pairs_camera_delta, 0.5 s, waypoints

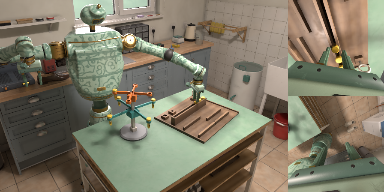R -595 -68 1291, 0 88 48, -93 18 -33, 60. L 366 21 1683, 1 88 47, -28 -45 85, 37. Base. Camera 904, -1 -88 -47

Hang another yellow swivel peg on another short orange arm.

R: position x=+0 y=+0 z=+0 | L: position x=+0 y=+18 z=+7 rotation rx=-0.2 ry=+0.0 rz=+0.0 | base forward=+0 left=+0 turn_left=+0.0
